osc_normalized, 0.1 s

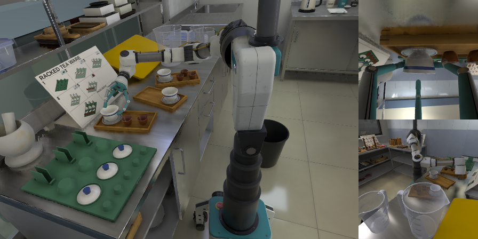R 627 -213 920, 14 93 -34, -83 29 47, 71, tips 0 -46 199, 40 29 199, -26 15 197. Base. Camera 147 618 1475, 13 -80 -59, -99 -10 -9

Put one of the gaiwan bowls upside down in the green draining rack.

[0.000, 0.000, 0.000, 0.000, 0.000, 0.000, 0.28, 0.000, -0.013, 0.006, 0.020, 0.012, 0.006, -0.014, 0.008, 0.010, 0.000, 0.000, 0.000]
